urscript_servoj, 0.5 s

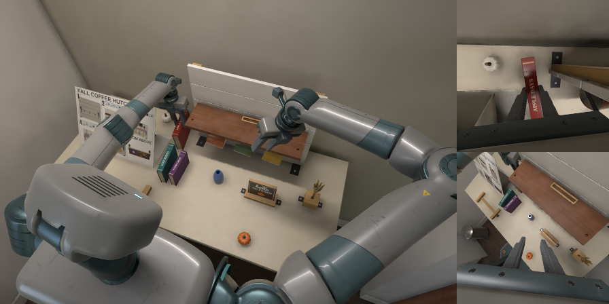R joints 106 42 -105 114 104 -60 34, 560 -108 411, 4 35 -93, 58 -77 -27, 40. L joints 59 21 -46 35 54 -81 13, 774 343 107, 1 -9 -100, 15 -98 9, 30. Torso joints 845. Base. Camera 13 -217 1200, 52 22 -83, 36 -93 -2
servoj([1.8441, 0.7309, -1.8391, 1.9972, 1.8084, -1.0557, 0.5907]) # right
rq_move(175) # right
servoj([1.0367, 0.3653, -0.8027, 0.6050, 0.9365, -1.4213, 0.2307]) # left
rq_move(196) # left
set_torso([0.845])
set_base([0.000, 0.000, 0.0000])

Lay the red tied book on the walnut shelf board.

servoj([1.8450, 0.7317, -1.8392, 1.9995, 1.8077, -1.0556, 0.5925]) # right
servoj([1.0224, 0.4028, -0.7945, 0.7107, 0.9376, -1.4621, 0.2795]) # left
rq_move(255) # left
set_base([0.000, 0.000, 0.0003])
